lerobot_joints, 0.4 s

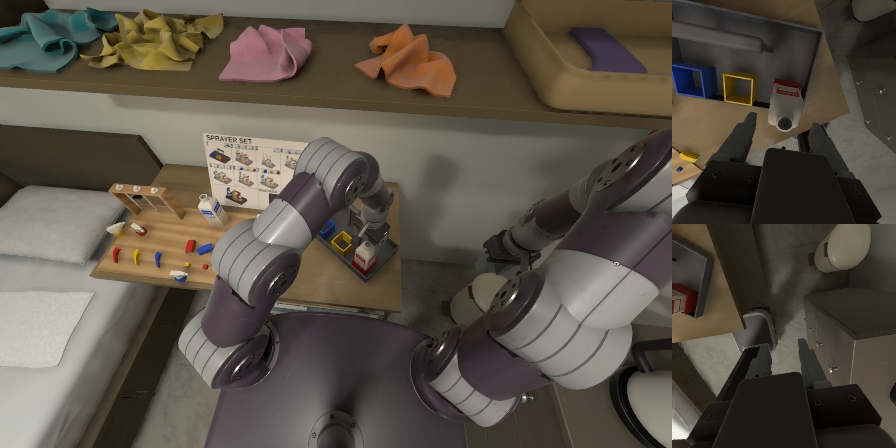R joints 33 16 17 119 1 28 -34, 328 -360 282, 0 1 -100, 1 -100 -1, 40. L joints -33 42 21 86 0 32 -6, 423 -49 188, 0 0 -100, -63 -77 0, 75. Torso joints 820. Base. Camera 12 6 903, 55 6 -84, 11 -99 0
{"right_j1.pos": 32.8, "right_j2.pos": 16.3, "right_j3.pos": 16.9, "right_j4.pos": 119.0, "right_j5.pos": 0.9, "right_j6.pos": 28.1, "right_j7.pos": -34.0, "right_grip.pos": 42, "left_j1.pos": -33.2, "left_j2.pos": 41.7, "left_j3.pos": 20.7, "left_j4.pos": 86.1, "left_j5.pos": -0.2, "left_j6.pos": 31.7, "left_j7.pos": -5.8, "left_grip.pos": 80, "t1.pos": 819.9, "forward.pos": 0.0, "left.pos": 0.0, "turn_left.pos": 0.0}

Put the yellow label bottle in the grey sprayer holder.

{"right_j1.pos": 32.7, "right_j2.pos": 16.3, "right_j3.pos": 16.9, "right_j4.pos": 118.9, "right_j5.pos": 0.9, "right_j6.pos": 28.1, "right_j7.pos": -33.8, "right_grip.pos": 42, "left_j1.pos": -22.9, "left_j2.pos": 38.2, "left_j3.pos": 21.2, "left_j4.pos": 88.9, "left_j5.pos": 0.3, "left_j6.pos": 32.3, "left_j7.pos": -24.1, "left_grip.pos": 87, "t1.pos": 819.9, "forward.pos": 0.0, "left.pos": -0.1, "turn_left.pos": 0.0}
